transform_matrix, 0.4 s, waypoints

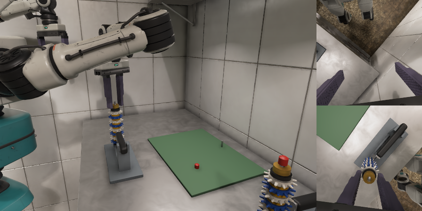R 374 -245 1056, 0 0 -100, -96 29 0, 40. L 427 107 1200, 0 0 -100, 0 100 0, 128. Base. Camera -247 -697 1272, 88 38 -29, 39 -92 -1
right matrix: -0.289 -0.957 0.000 0.374 -0.957 0.289 -0.001 -0.245 0.001 -0.001 -1.000 1.056; gripper: 0.040
left matrix: -1.000 -0.001 0.001 0.427 -0.001 1.000 -0.001 0.107 -0.001 -0.001 -1.000 1.200; gripper: 0.128
base: 0.000 0.000 0.000

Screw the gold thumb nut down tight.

right matrix: 0.572 -0.820 -0.001 0.373 -0.820 -0.572 -0.001 -0.244 0.000 0.001 -1.000 1.056
left matrix: -1.000 -0.002 0.001 0.427 -0.002 1.000 -0.001 0.107 -0.001 -0.001 -1.000 1.200
